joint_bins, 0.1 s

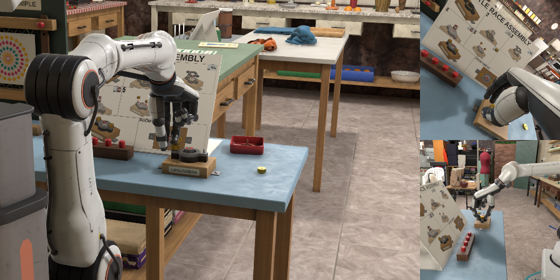R joints -16 -15 110 -13 51 -15, 545 162 877, 6 1 -100, 95 29 6, 21, tips 22 46 176, 33 88 178, 9 88 178, -14 57 93, -31 56 84. Torso joints 187. Base. Camera -699 -724 1334, 82 50 -29, 53 -85 3

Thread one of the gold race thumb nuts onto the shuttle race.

133 126 130 132 129 121 40 128 128 128 128 128 128 128 128 128 128 128 128 128 128 128 128 128 128 128
